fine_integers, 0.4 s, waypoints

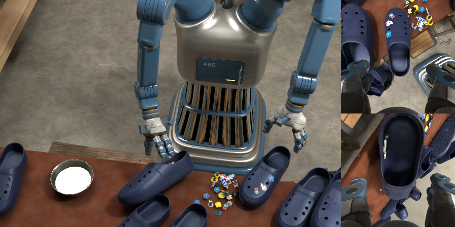R 566 -180 116, 68 27 -68, 47 56 69, 115, tips 0 -71 116, 15 69 118, -15 69 118. L 488 244 176, 31 -15 -94, -50 -86 -3, 103, tips 0 64 116, 15 -62 118, -16 -62 118. Camera 1666 46 1613, -65 -10 -76, -15 99 -1
56576,-18036,11562,10059,22501,7670,11460,0,-7080,11597,1512,6890,11793,-1523,6912,11767,48831,24422,17603,29277,-7968,5232,10321,0,6383,11602,1505,-6217,11790,-1561,-6180,11789

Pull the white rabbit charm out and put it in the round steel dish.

60278,-16413,8163,10159,22628,7652,10326,0,-6193,11620,1512,6152,11802,-1523,6085,11773,48838,24425,17596,29278,-7968,5227,10355,0,6409,11595,1506,-6294,11776,-1561,-6163,11777
